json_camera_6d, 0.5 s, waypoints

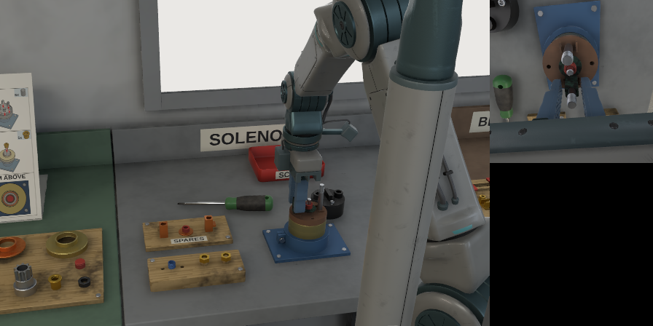R 99 73 1214, -3 88 47, 21 46 -86, 24. Base. Camera 730, 3 -88 -47
{"arm": {"position": [0.099, 0.073, 1.214], "rotation": [0.978, -0.075, 0.196, 0.208, 0.464, -0.861], "gripper": 0.024}, "base": [0.000, 0.000, 0.000]}

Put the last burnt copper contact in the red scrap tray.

{"arm": {"position": [0.098, 0.067, 1.210], "rotation": [0.978, -0.074, 0.196, 0.208, 0.465, -0.861], "gripper": 0.000}, "base": [0.000, 0.000, 0.000]}
